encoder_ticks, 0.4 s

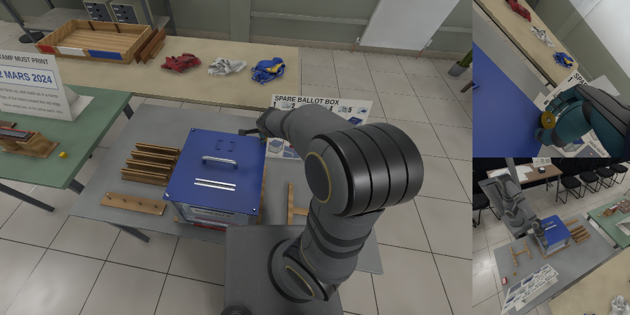R joints -40 8 -29 126 -38 16 56, 473 61 259, -1 0 -100, 98 -18 -1, 31, tips 13 18 104, 17 61 105, 4 61 105. Torso joints 579. Base. Head 0 56. Camera 10 159 819, 56 0 -83, 0 -100 0
1587,2137,1715,3482,1621,2234,2690,31,13,18,104,17,61,105,4,61,105,579,0,0,2048,2047,2686

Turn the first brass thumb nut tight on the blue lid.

2034,2123,2088,3486,2260,2175,1780,31,12,18,104,17,61,105,4,61,105,579,0,0,2048,2047,2685
